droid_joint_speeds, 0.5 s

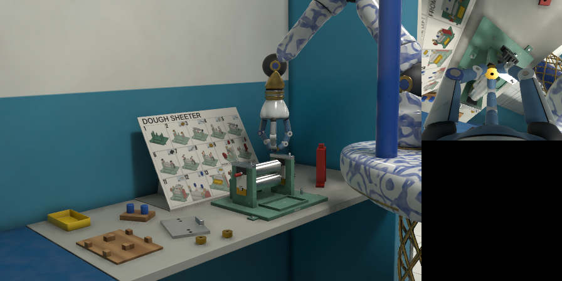R joints -25 28 35 118 -25 40 -141, 291 325 157, 1 1 -100, -80 -60 -1, 17, tips 0 -17 145, 15 8 146, -14 7 145. Torso joints 589. Base. Camera -1122 774 407, 97 -17 -15, -18 -98 -3

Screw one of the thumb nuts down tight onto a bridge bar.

[-0.05, 0.00, -0.06, 0.00, 0.03, -0.02, 0.19, 0.88, 0.000, 0.000, 0.000, 0.000, 0.000, 0.000, 0.000, 0.000, 0.000, 0.000, 0.000, 0.000, 0.000]
